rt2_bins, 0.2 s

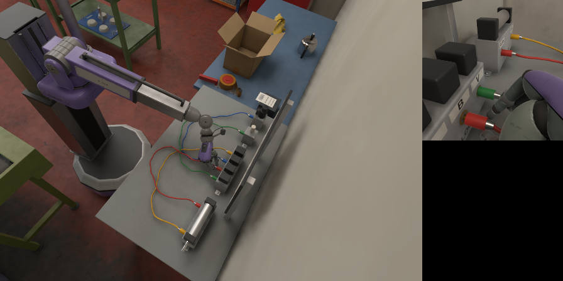R 849 -66 53, 61 -6 -79, -10 -99 0, 0, tips 12 35 120, 17 66 123, 7 32 71, -8 28 65, -18 31 57. Base. Camera 927 -569 1126, -13 50 -86, 91 40 10

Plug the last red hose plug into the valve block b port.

0 128 128 128 128 128 128 236 128 125 128 127 129 128 128 130 133 128 128 130 128 128 133 128 128 128
